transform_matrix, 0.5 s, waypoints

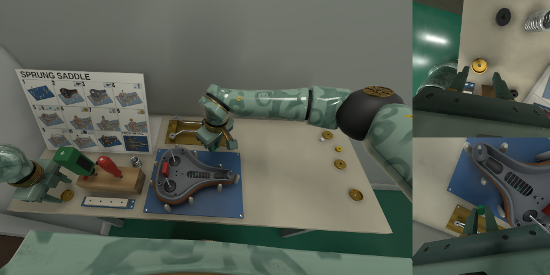R 439 -2 89, 0 0 -100, -71 71 0, 17. L 274 485 36, 1 0 -100, 100 1 1, 54. Base. Camera 123 5 616, 56 4 -83, 6 -100 0
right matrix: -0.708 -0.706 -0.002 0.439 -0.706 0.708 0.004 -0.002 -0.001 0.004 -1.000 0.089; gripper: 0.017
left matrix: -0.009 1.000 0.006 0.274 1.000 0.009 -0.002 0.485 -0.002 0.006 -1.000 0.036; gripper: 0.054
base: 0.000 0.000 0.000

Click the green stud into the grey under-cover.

right matrix: -0.714 -0.700 -0.004 0.369 -0.700 0.714 0.006 0.079 -0.001 0.007 -1.000 0.104; gripper: 0.010
left matrix: 0.005 1.000 0.007 0.274 1.000 -0.005 -0.008 0.485 -0.008 0.007 -1.000 0.035
